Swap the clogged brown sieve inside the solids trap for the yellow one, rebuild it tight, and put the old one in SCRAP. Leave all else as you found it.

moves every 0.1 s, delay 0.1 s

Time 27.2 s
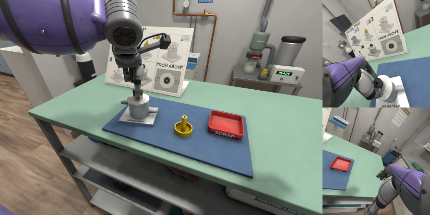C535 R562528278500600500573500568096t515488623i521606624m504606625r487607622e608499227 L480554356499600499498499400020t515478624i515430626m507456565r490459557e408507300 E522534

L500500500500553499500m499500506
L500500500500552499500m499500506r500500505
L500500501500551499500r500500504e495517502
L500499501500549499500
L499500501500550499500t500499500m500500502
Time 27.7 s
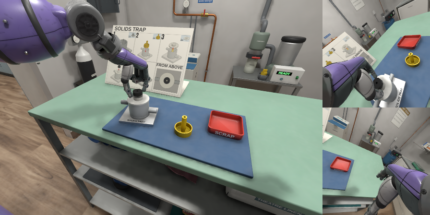C535 R562528278500600500573500568096t515488623i521606624m504606625r487607622e608499227 L480554356499600499417499444023t515480624i515426625m506457573r490460565e402516299 E522534

L500500500500552499500t500495500i500504500
L501500500501554500500
L501500500501541499500t500496500i500504500
L501500500500520499500t500496500i500504500
L500500500500504500500t500501500i500504500
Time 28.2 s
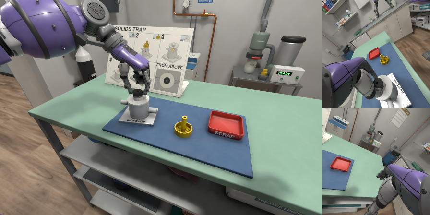C535 R562528278500600500573500568096t515488623i521606624m504606625r487607622e608499227 L480554356501600500402501522017t515475624i515430625m506457574r490460566e413517307 E522534

L500500500500496501500i500504500
L500500500500480501500i500505500
L499500500500460501500t500495499i500503499e472499481
L498500500500450500500t501490498i501507498m500500497r500500498
L499500500500449499500t501487497i501511497r500500497
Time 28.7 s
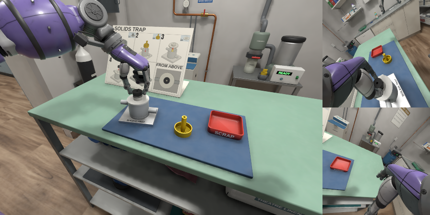C535 R562528278500600500573500568096t515488623i521606624m504606625r487607622e608499227 L480554356499600499401499485016t514475624i515432625m506457574r490460566e405516301 E522534

L500500500501451500500t502490498i502512497m500500497r500500497
L501499500501451500500t501490498m500500497r500500497
L500499500500451500500m500500497r500500497
L500500500500449499500m500500497r500500497e512483503
L501500500500446500500t502490498m500500497r500499497
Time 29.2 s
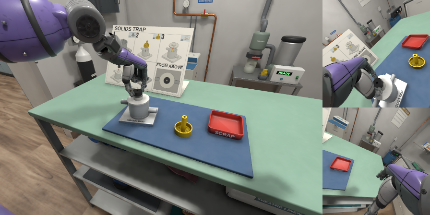C535 R562528278500600500573500568096t515488623i521606624m504606625r487607622e608499227 L480554356500600499451499413014t514474624i516433625m506457569r490460561e403509297 E522534

L501500500500445500500
L501500500500444500500m500500497r500499498e542474515
L501500500500444500500
L501500500500447501500t502492498i500508498
L501500500500466501500t501497500i500502500m500500501
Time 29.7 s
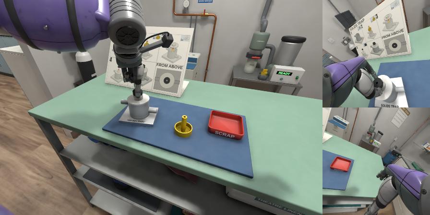C535 R562528278500600500573500568096t515488623i521606624m504606625r487607622e608499227 L480554356501600500546500411014t514474624i516433625m506456565r490458557e424496304 E522534

L501500500500489501500t500501500i500499500r500500501
L500500500499520500500i501499500
L500500500499544500500t501502500i501498500m500500501e459516490
L500500500500555500500t500502500i500498500
L500500500500557500500t500503500i500497500
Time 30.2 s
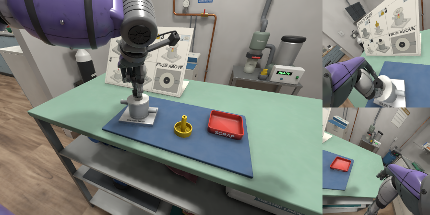C535 R562528278500600500573500568096t515488623i521606624m504606625r487607622e608499227 L480554356500600500527500404018t514476624i516431625m506457566r490458558e414501301 E522534

L500500499500556499500t500503500
L500500499500556499500m500500501r500501501
L499500500500554499500t501501500i500499500m500500504r500501504e480524494
L499500501500552499500i499499500m500500506r500501505
L500500501500550499500i499499500m500500505r500500505
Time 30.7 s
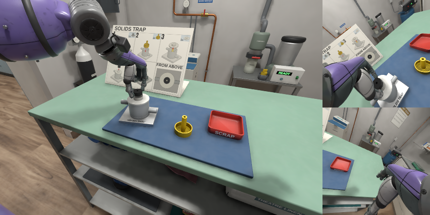C535 R562528278500600500573500568096t515488623i521606624m504606625r487607622e608499227 L480554355499600500435500424022t514479624i516428625m506457569r490459561e401512297 E522534

L500500501500550499500i499499500m500500503r500500504e510515514
L500500501500552500500t501495500i500504500m500500502
L500501501500554500500t500495500
L501499500500547499500t500495500i500505500
L501500499500527499500t500496500i499500500
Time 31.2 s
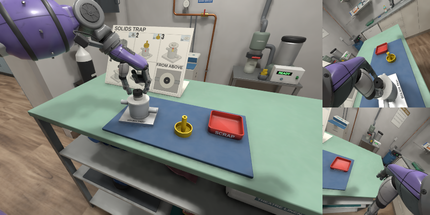C535 R562528278500600500573500568096t515488623i521606624m504606625r487607622e608499227 L480554356500600500400500508017t515475624i515430625m506457574r490460566e412516306 E522534

Lt500499500i500499500
Lt500496499i500504499
Lt500492498i501509498m500500498r500500498
Lt501491498i501510498m500500497r500500497
L500500500500486501500m500500497
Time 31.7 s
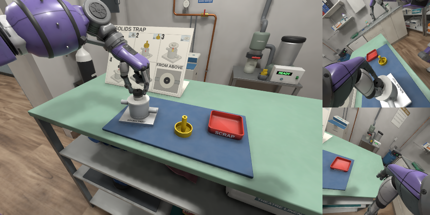C535 R562528278500600500573500568096t515488623i521606624m504606625r487607622e608499227 L480554355501600500403501523014t515474624i515433625m506457573r490460565e413517307 E522534

L500500501500463501500t501490498i501509498m500500497r500500497
L499500500500450500500m500500497r500500497
L499500500501449499500t501489497i501509498m500500497
L500500500500450500500i501510497m500500497r500499497
L500500500500451500500m500500497
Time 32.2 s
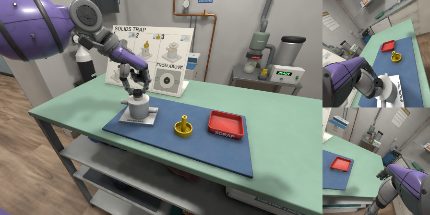C535 R562528278500600500573500568096t515488623i521606624m504606625r487607622e608499227 L480554356500600500411500454013t515473624i515433625m507457568r490459560e402513298 E522534

L500500500500451500500m500500497r500499497e501488496
L500500500500448500500
L501500501500446499500m500499498r500499498
L501500501500444500500
L500500501500443500500
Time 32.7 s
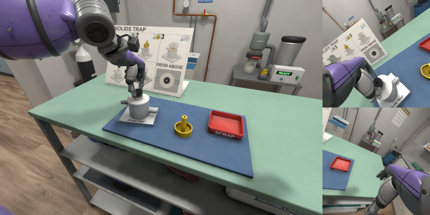C535 R562528278500600500573500568096t515488623i521606624m504606625r487607622e608499227 L480554356500600500484500401014t515473624i515433625m507456564r490458556e409503299 E522534

L500500501500442500500e548477516
L500499501500445500500t501491498i501508499m500499499r500499500
L501500500500463501500t500496500i500503500m500500499r500499500
L501500500500486501500t501500500i500499500m500500501r500501500
L500500500499517500500t501501500i500498500m500501501r500501500
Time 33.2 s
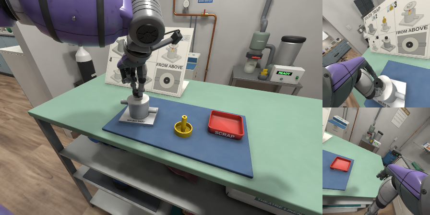C535 R562528278500600500573500568096t515488623i521606624m504606625r487607622e608499227 L480554356500600501563501422015t513474624i515433625m507455563r490457556e427495304 E522534

L499500500499542500500t501501500i500498500
L499500500500554500500t500502500i500498500
L500500500500558499500t500502500e452528486
L500500500500557499500
L500500500500556499500t500502500m500500501r500500502
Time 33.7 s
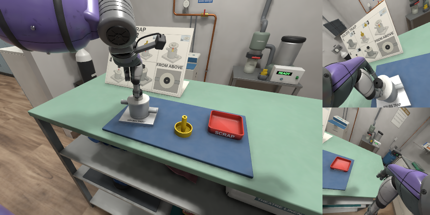C535 R562528278500600500573500568096t515488623i521606624m504606625r487607622e608499227 L480554356500600499488499401019t515477624i515430625m507456564r490458556e406505298 E522534

L500500500500553499500i500498500m500500505r500501505
L500500501500551499500t500502500m500501507r500502506
L500500501500549499500i500498500m500501507r500502506e499517506
L500499501500549499500m500500505r500501505
L499500501500550500500t500495500i500503500m500499504e517512518
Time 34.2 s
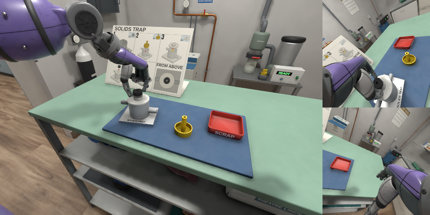C535 R562528278500600500573500568096t515488623i521606624m504606625r487607622e608499227 L480554356500600499413499452022t514479624i515428625m507457571r490460563e403514299 E522534

L500500500501553500500
L501501500500549499500t500495500i500504500r500500501
L501500500500531499500t500496500i500499500
Lt500496500
L500500500501499500500t501497499i501503500
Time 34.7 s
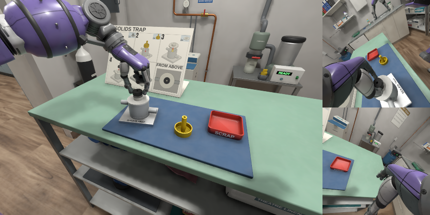C535 R562528278500600500573500568096t515488623i521606624m504606625r487607622e608499227 L480554356501600500403501523016t515474625i515430625m507456574r490460566e413516307 E522534

L500500500500489501500t501494498i501508499m500500498r500499498
L500500500500470501500t501489497i501512498m500500497r500500497
L500499500500454500500m500500497r500500497
L500499499501449499500t501489498m500500497r500500497
L500499500500450499500i501510498m500500497r500500497
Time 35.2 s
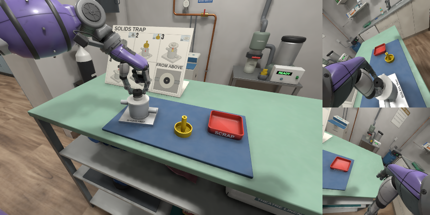C535 R562528278500600500573500568096t515488623i521606624m504606625r487607622e608499227 L480554356500600500403500476014t515473624i515433625m507456571r490460563e404514300 E522534

L500500500500450500500m500500497r500500497
L501500500500451500500m500500497r500500497
L501500500500449500500e509483500
L500500500500447499500m500500497r500499497
L500500501500445500500
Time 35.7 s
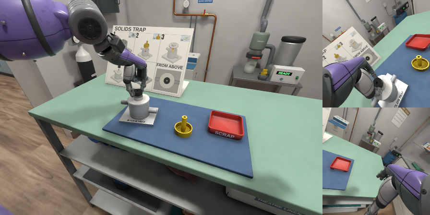C535 R562528278500600500573500568096t515488623i521606624m504606625r487607622e608499227 L480554355500600500459500409014t514473624i515433625m507456567r490460559e405506297 E522534

L500500501500443500500t503489497m500500497
L501500501500443500500r500499499e547474515
L500500501500443501500
L501500500499455501500t502494499i501504499
L501500500500476501500t500499500i500499500m500500501r500501501
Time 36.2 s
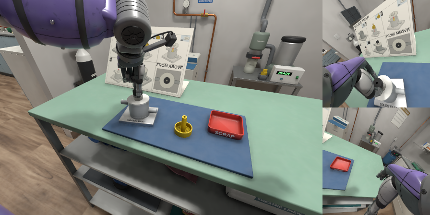C535 R562528278500600500573500568096t515488623i521606624m504606625r487607622e608499227 L480554356500600500554500416014t514474624i515434625m507456564r490458556e426494303 E522534

L500500500499505500500t500501500i500499500
L500500501499533500500t501501500i500498500
L500500500499550500500t501502500i500498500e454520489
L499500499500556500500t500502500i500497500
L499501500500556500500t500505500i500496500m500500504r500500503
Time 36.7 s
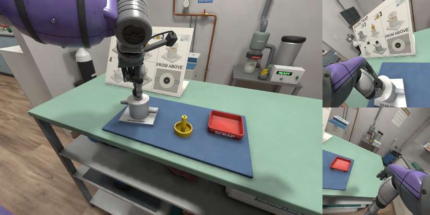C535 R562528278500600500573500568096t515488623i521606624m504606625r487607622e608499227 L480553356500600500517500402018t514476624i515430625m507456565r490459557e412500299 E522534

L500500500500555500500t501504500m500500506r500501505
L500500500500552500500t501502500m500500506r500501506
L499500501500550499500m499500505r500500505
L499500501500550499500m499500504r500500504
L500500501500550499500e503520511
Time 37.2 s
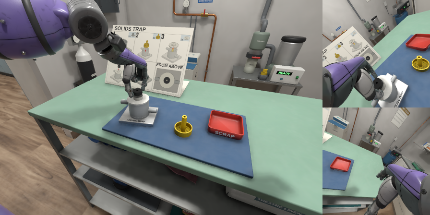C535 R562528278500600500573500568096t515488623i521606624m504606625r487607622e608499227 L480553356499600500429500430023t515480624i515427625m506456572r490460564e401511296 E522534

L500500501499550500500t500498500i500501500
L500501501499551500500t500495500i499505500
L501500500500555499500t500495500
L501500499501541499500t500495500i500505500
L501500500500518499500t500496500i500506500
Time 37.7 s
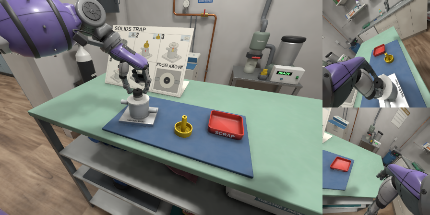C535 R562528278500600500573500568096t515488623i521606624m504606625r487607622e608499227 L480553356500600500401500515017t515475624i515430626m506456574r490460566e412515306 E522534

Lt500501500i500506500
Lt500499500i500502500
L500500500501499501500t500494499i501505499
L499500500501483501500t501489497i502509497m500500497r500500497
L499500500500461501500t501487497i502512497
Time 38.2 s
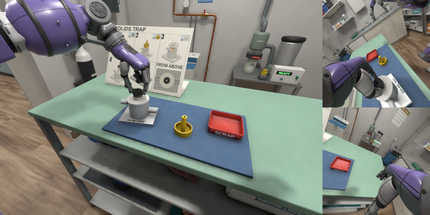C535 R562528278500600500573500568096t515488623i521606624m504606625r487607622e608499227 L480553356500600500402500520015t515474625i515433626m506456574r490460566e411515306 E522534

L499500500500450500500i501511497m500500497r500500497e470498478
L500500500500449499500i501512497m500500497r500500497
L500500500500449499500m500500497
L500500499500450500500m500500497r500500497
L500500499500451500500
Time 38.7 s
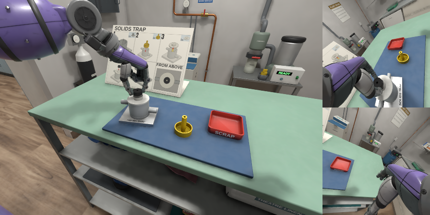C535 R562528278500600500573500568096t515488623i521606624m504606625r487607622e608499227 L480554356500600500422500437013t514473624i516433626m506456568r490460561e401511296 E522534

L501500500500449500500t502489497m500500497r500499497
L501500500500448500500
L500500500500445500500t503489497m500500497r500499498
L500500500500445500500
L501500500500444501500i501511497m500499498r500499499e550476515
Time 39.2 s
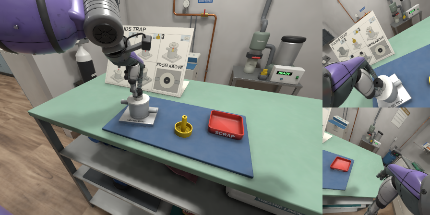C535 R562528278500600500573500568096t515488623i521606624m504606625r487607622e608499227 L480553356501600500505500400014t514473624i515434625m506456564r490459557e414497299 E522534

L501500500500445501500t502491498i501509498
L501500500500462501500t501496499i501503499m500500501
L501500500499486501500t501500500i500499500m500501501r500501501e513502507
L500500500499517500500t501501500i500499500e482514502
L500500501499541500500t501502500i500498500
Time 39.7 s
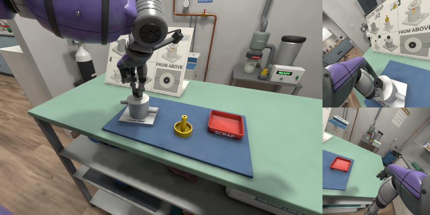C535 R562528278500600500573500568096t515488623i521606624m504606625r487607622e608499227 L480553356500600500560500420016t514475624i515432626m506456564r490459557e424495303 E522534

L500500500500553500500t500502500i500498500
L500500499500556500500t499504500i500495500m500500501r500500501
L500500499500555500500t500504500m500500505r500501504
L500500500500553500500t501503500m500500506r500501506
L500500500500551499500t501501500m500500506r500501506
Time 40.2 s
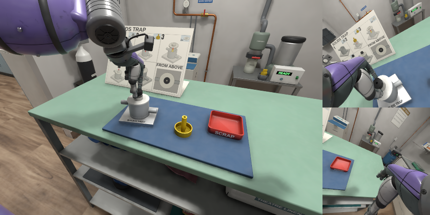C535 R562528278500600500573500568096t515488623i521606624m504606625r487607622e608499227 L480554356499600500469500405023t514480624i515427626m506457567r490460560e404506297 E522534

L500500501499551499500m500500505r500500504
L500500501499550499500
L500500501500550499500m500500502r500500501
L500500500500550500500t500497500i500504500m500500502r500500501
L500500500500552500500t500495500i500505500m500500501e526509523
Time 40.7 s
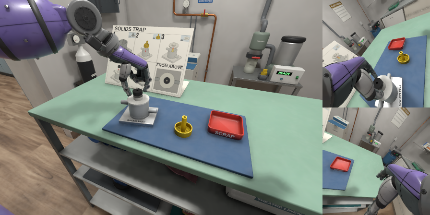C535 R562528278500600500573500568096t515488623i521606624m504606625r487607622e608499227 L480554356500600500406500466023t515480624i515427626m506457573r490460565e405513300 E522534

L501500500500551499500i500505500
L501501500500532499500t500496500i500506500
L500500500501512500500t500496500i500506500
L499500500501500501500t500501500i500506500
L500500500500492501500t500497499i500505498
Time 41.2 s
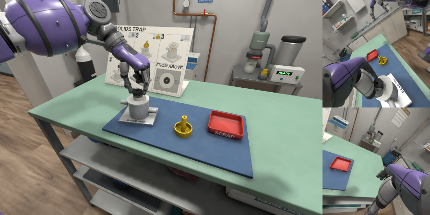C535 R562528278500600500573500568096t515488623i521606624m504606625r487607622e608499227 L480554356500600500403500523015t515475624i515433626m506457574r490460566e413515307 E522534

L499500500500472500500t500493498i501509497m500500498r500499498
L498500501500454500500t501488497i502511496m500500497r500500497
L499499500500448500500m500500497r500500497
L500500500500449500500t501491498i501512497m500500497r500500497
L500500500501451499500m500500497r500500497
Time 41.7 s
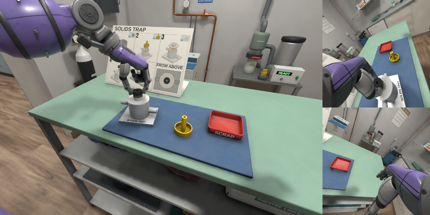C535 R562528278500600500573500568096t515488623i521606624m504606625r487607622e608499227 L480554356499600499408499460013t515473624i516434625m506457571r490460563e403512298 E522534

L500499499501451499500m500500497r500500497
L500499499500451500500m500500497r500500497
L500500500500449500500
L500500500500448500500t502491498m500500497r500499498e527474507
L500500500500446500500
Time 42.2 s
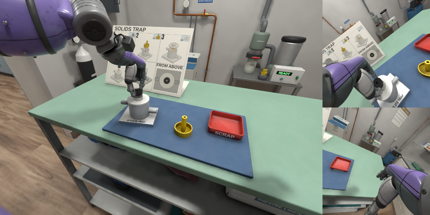C535 R562528278500600500573500568096t515488623i521606624m504606625r487607622e608499227 L480554356500600500474500403014t514474624i515434625m506457567r490459558e408500297 E522534

L501500500500444500500m500500497r500499498
L501499500500444501500e550482516
L501500500500451501500t501494499i501507499e542498519
L501500500500472501500t500499500i500501500m500500501r500500501
L501500500500499500500t501500500i500499500
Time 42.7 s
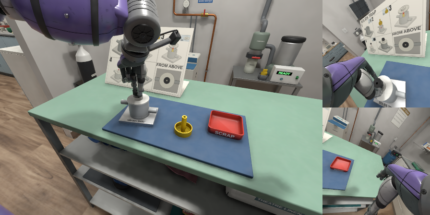C535 R562528278500600500573500568096t515488623i521606624m504606625r487607622e608499227 L480553356500600500561500421015t514475624i515434626m506457563r490458556e428494304 E522534

L501500499499528500500t501501500i500498500
L500500499499548500500t501502500i500498500m500500501e455518489
L499500500500557500500t500503500i500498500
L500500500500558499500t500503500i500497500
L500500500500556499500
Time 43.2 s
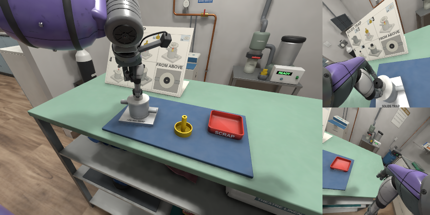C535 R562528278500600500573500568096t515488623i521606624m504606625r487607622e608499227 L480553356500600500500500400019t514478624i515431626m506457565r490458557e409502298 E522534

L500500500500554499500i500497500m500500504r500501504
L500500500500552499500t501501500m500500506r500501505
L500500500500551499500m500500506r500501506e494521504
L500500501500549500500m500500505r500501505
L499501501500550500500i500502499m500500504r500500504
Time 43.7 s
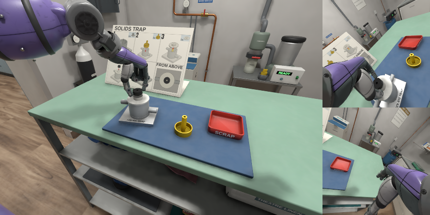C535 R562528278500600500573500568096t515488623i521606624m504606625r487607622e608499227 L480553355500600500418500442023t515479624i515427626m506457571r490460563e402513298 E522534

L500500501500552500500t500496500i500507499e521510520
L501500500500554500500i500506500
L501500500500542499500t500496500
L501500500500521499500t500497500i501499500
Lt500497501
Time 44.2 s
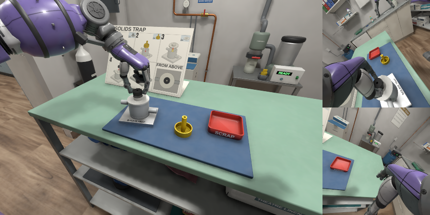C535 R562528278500600500573500568096t515488623i521606624m504606625r487607622e608499227 L480553356501600500402501522016t515476624i515432626m507457574r490460566e413516307 E522534

Lt500499500i500504499
Lt500495499i500509499m500500498r500500498
Lt501491497i501513497m500500497r500500497
L500500500500498500500t501490497m500500497r500500497
L499500500500481500500t501489497i502512497m500500497r500500497
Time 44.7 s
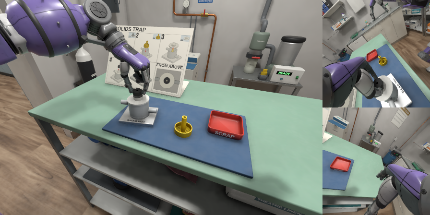C535 R562528278500600500573500568096t515488623i521606624m504606625r487607622e608499227 L480554356500600500403500523014t515474624i515434625m507457572r490459564e413516307 E522534

L499500500500460501500m500500497r500500497
L499500500500449500500m500500497r500500497
L499500500500449500500m500500497r500500497
L499500500500449500500
L500500499500451500500m500500497r500499497
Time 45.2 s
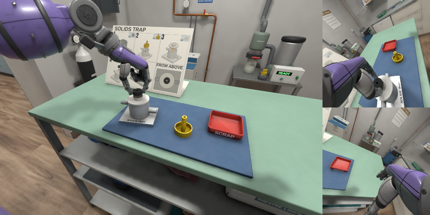C535 R562528278500600500573500568096t515488623i521606624m504606625r487607622e608499227 L480554356499600499413499451014t515474624i516434625m507457567r490459559e402512297 E522534

L500500499501450500500
L500500500501449500500m500500497
L500500500500447500500m500499498r500499499e523477507
L500500500500447500500
L501500500500444501500
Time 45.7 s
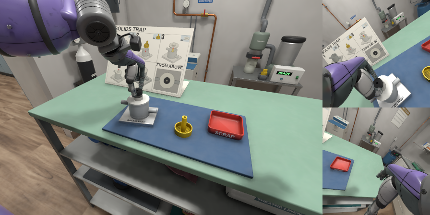C535 R562528278500600500573500568096t515488623i521606624m504606625r487607622e608499227 L480553356501600499486499401014t514474624i516434625m507456564r490458557e410501298 E522534

L501500500500442501500
L501500500500446501500t503492499i501509498m500499499e550483514
L501500500500464501500t501497500i500503500m500499500
L501500500500489501500t501500500i500499500m500501500
L500500500500520500500t501501500i500499500m500501501
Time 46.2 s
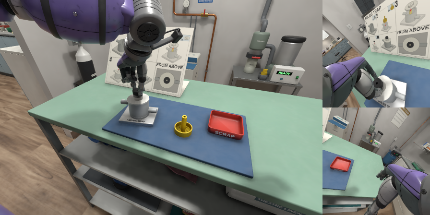C535 R562528278500600500573500568096t515488623i521606624m504606625r487607622e608499227 L480553356500600500563500422016t513475624i515434626m507455563r490458556e428493303 E522534

L500501500500544500500t501502500i500498500
L499500499500554500500t500503500i500498500
L499500499500556500500t500504500i501497500
L500500500500555500500i501497499
L500500500500553499500t500501500i500497500m500500502r500501502
